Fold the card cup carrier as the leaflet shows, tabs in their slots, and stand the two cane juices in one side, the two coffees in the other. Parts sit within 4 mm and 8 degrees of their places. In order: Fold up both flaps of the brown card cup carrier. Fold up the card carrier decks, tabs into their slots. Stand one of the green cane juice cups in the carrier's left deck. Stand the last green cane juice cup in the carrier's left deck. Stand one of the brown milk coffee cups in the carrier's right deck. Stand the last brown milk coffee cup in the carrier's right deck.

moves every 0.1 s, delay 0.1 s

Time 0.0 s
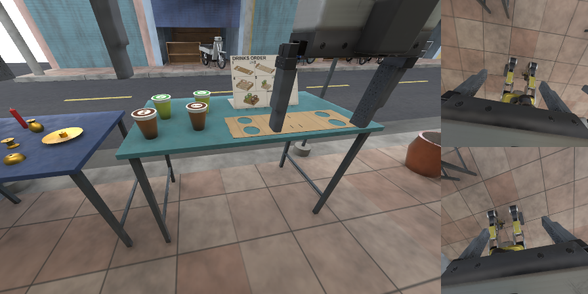C535 R535525295500600500600500509110e598504287 L461509291500600500600500509110e404488263 E494535

hold
R500498500 L500498500
R500493500e500493500 L500493500e500493500
R500486500e500486500 L500486500e500486500
R500480500e500480500 L500480500e500480500
R500476500e499478500 L500476500e501478500
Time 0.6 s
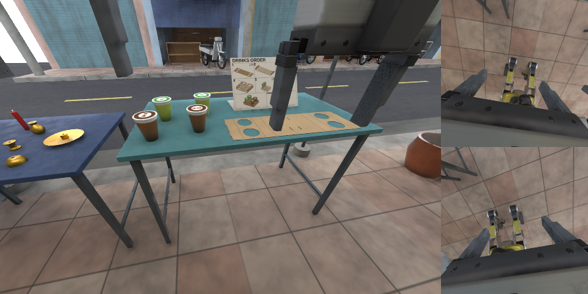C535 R535525295500600500600500509110e598505287 L461508291500600500600500509110e404489263 E494535

R500474500e498477500 L500474500e502477500
R500477500e499478500 L500477500e501478500
R500479500e500479500 L500479500e500479500
R500480500e500479500 L500480500e500479500
R500480500e500479500 L500480500e500480500
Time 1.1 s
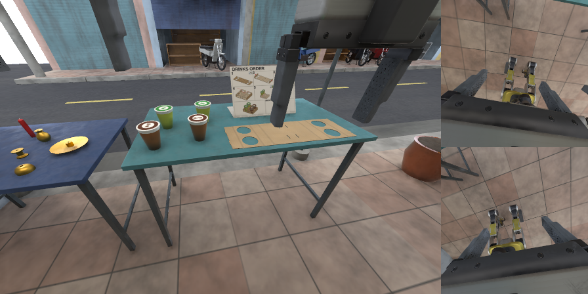C535 R535524295500600500600500509110e598503287 L461507291500600500600500509110e404487263 E494535

R500480500e500480500 L500480500e500480500
R500480500e500480500 L500480500e500480500
R500480500e500480500 L500480500e500480500
R500480500e500480500 L500480500e500480500
R500481500e500480500 L500481500e499480500
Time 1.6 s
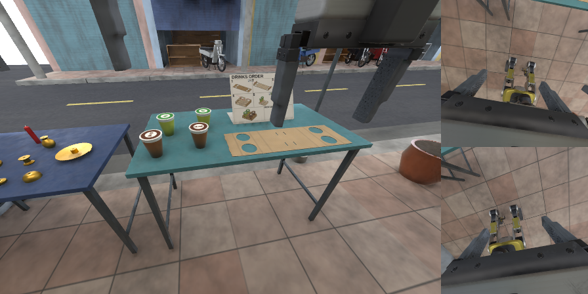C535 R535524295500600500600500509110e598504287 L461507291500600500600500509110e404488263 E494535

R500482500e501480500 L500482500e499480500
R500485500e502482500 L500485500e497482500
R500491500e502488500 L500491500e498488500
hold
hold
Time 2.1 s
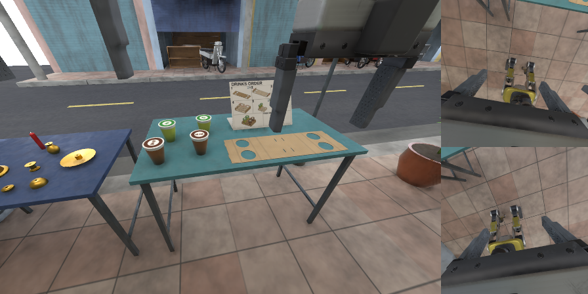C535 R535526295500600500600500509110e598504287 L461509291500600500600500509110e404488263 E494535

hold
hold
hold
B501500499
B502500495
B505500488
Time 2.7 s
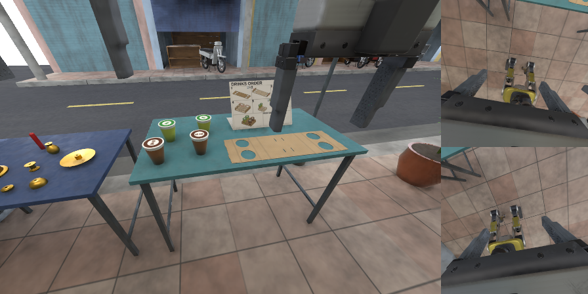C535 R535525295500600500600500509110e598504287 L461509291500600500600500509110e404488263 E494535

B508500481
B511500474
B514499468
B517499461
R501500500 L501500501 B519499455
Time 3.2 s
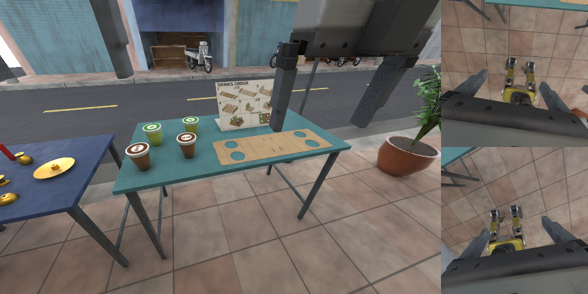C535 R535525295500600500600500509110e598504287 L461509291500600500600500509110e404488263 E494535

B521499450
B523499445
B526499439
B528499434
B530498430
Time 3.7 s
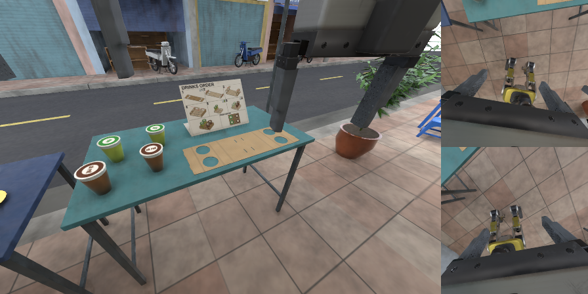C535 R535525295500600500600500509110e597504287 L461509291500600500600500509110e403488259 E494535

R501500500 L501500500 B531498427
B532497424
B533497421
B535497418
B535498416
